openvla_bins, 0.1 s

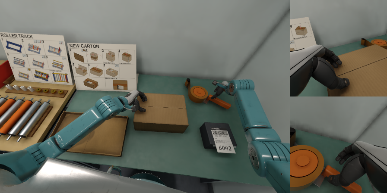R 425 -15 714, -16 50 85, 63 -61 48, 46, tips 15 16 124, 21 77 125, 4 77 125. L -5 41 603, 57 47 67, -6 84 -54, 45, tips 15 -17 125, 21 -76 126, 4 -77 126. Base. Head 12 52. Camera 624, 0 -62 -79

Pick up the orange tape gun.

128 133 134 128 128 128 122 128 128 128 128 128 128 128 128 128 128 128 128 128 128 128 113 128 128 128 128 128 128 128 128 128 128 128 128 128 128
